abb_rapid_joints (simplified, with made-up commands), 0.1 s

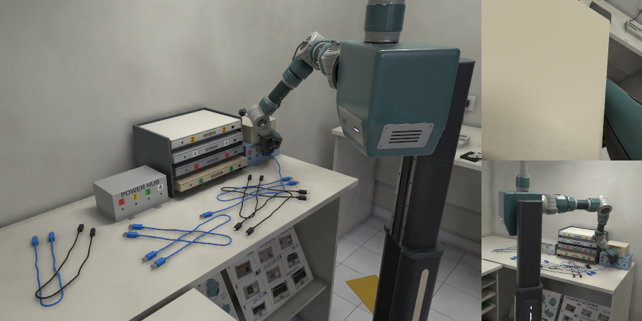R joints 70 97 -123 81 -121 59 -27, 164 -718 49, 12 -16 -98, -78 -63 1, 10, tips 13 35 124, 24 60 125, 5 60 125, -10 43 56, -22 42 51. Torso joints 827. Base. Camera 425 786 639, -9 -92 -38, -99 11 -1
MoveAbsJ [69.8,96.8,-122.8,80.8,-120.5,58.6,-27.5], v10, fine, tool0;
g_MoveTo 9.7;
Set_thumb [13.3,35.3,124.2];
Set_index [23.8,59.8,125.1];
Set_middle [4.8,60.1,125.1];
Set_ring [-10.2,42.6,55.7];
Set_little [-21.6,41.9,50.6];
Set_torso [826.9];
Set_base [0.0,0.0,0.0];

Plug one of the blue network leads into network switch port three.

MoveAbsJ [69.8,96.7,-122.9,80.8,-120.4,58.4,-27.5], v20, fine, tool0;
g_MoveTo 10.9;
Set_thumb [13.3,35.2,123.8];
Set_index [23.7,61.4,125.1];
Set_middle [5.3,61.6,125.0];
Set_ring [-10.3,42.8,55.5];
Set_little [-21.2,41.9,50.5];
Set_base [-0.2,0.2,-0.1];
